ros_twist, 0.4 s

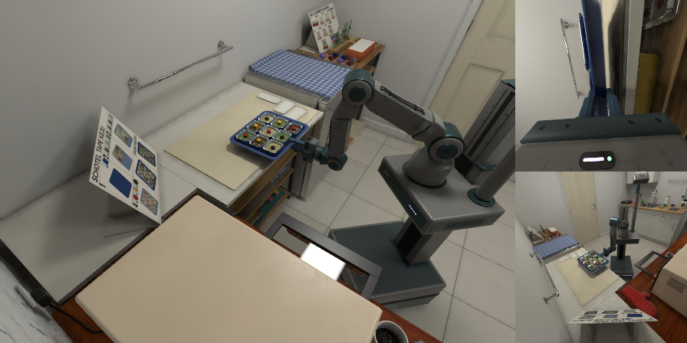R 521 -310 53, 72 -70 -3, -3 1 -100, 21. Base. Camera 888 704 872, -15 -71 -69, -98 17 3

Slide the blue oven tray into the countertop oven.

twist: {linear: {x: -0.002, y: 0.001, z: 0.008}, angular: {x: 0.00, y: 0.00, z: 0.00}}
gripper: {position: 0.000}
cmd_vel: {linear: {x: 0.000, y: 0.000}, angular: {z: 0.000}}
